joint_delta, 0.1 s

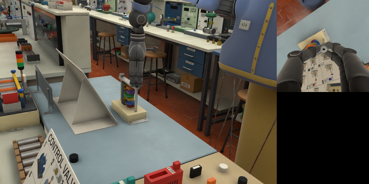R joints 110 36 -110 118 -76 10 113, 666 -150 186, -1 0 -100, 54 84 0, 13, tips 0 -19 176, 15 17 178, -15 17 178. Torso joints 692. Base. Camera 1208 800 567, -47 -80 -37, -87 49 3

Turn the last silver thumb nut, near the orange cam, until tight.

R493503510500492499729488t500511495i500491497m500491497 B500500500
